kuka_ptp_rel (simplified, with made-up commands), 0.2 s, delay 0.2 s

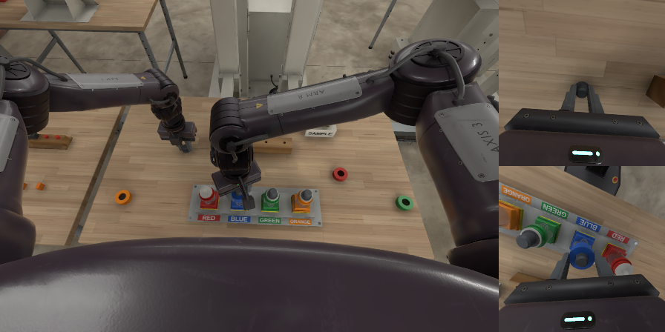R joints 86 4 -107 101 -73 -7 159, 349 43 113, 0 0 -100, -45 90 0, 46. L joints 84 30 -125 66 -53 9 -49, 551 253 18, 0 0 -100, 0 -100 0, 21. Torso joints 936. Base. Head 2 62. Camera 121 4 698, 47 2 -88, 4 -100 0

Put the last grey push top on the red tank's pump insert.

R: PTP_REL {A1 -0.01, A2 0.01, A3 0.00, A4 0.06, A5 0.00, A6 -0.04, A7 0.05}
R: GRIP(60.7)
L: PTP_REL {A1 0.02, A2 0.05, A3 0.01, A4 0.10, A5 0.01, A6 -0.06, A7 0.03}
L: GRIP(0.0)
